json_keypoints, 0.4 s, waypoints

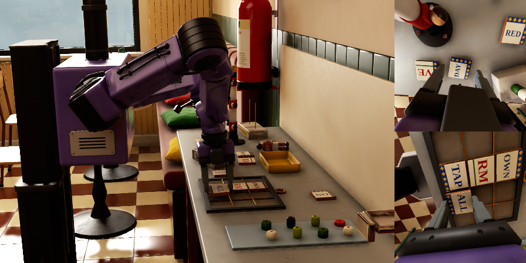R 358 -64 799, 6 7 -100, 100 3 6, 54. L 376 465 800, 20 -1 -98, -4 -100 0, 72. Base. Camera 230 -1532 1296, 5 97 -23, 100 -6 -2
{"right": {"points": [351.6, -71.9, 918.6, 321.4, -64.8, 796.8, 395.5, -62.7, 801.3]}, "left": {"points": [351.9, 466.7, 917.2, 374.2, 419.2, 799.8, 378.3, 511.2, 799.5]}, "base": [0.0, 0.0, 0.000]}

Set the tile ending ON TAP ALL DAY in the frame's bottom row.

{"right": {"points": [351.8, -71.7, 909.4, 324.0, -64.6, 787.8, 393.2, -62.6, 792.0]}, "left": {"points": [352.0, 466.6, 898.0, 374.3, 419.1, 780.7, 378.3, 511.1, 780.4]}, "base": [-0.2, 0.0, 0.000]}
